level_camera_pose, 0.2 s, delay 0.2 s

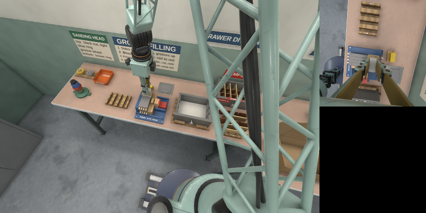R -81 627 514, 1 100 -1, 24 0 97, 24. Camera 761, 0 85 53, 100 0 0
R480657379501600499524500597024

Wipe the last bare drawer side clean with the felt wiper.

R475658358501600498524502597012
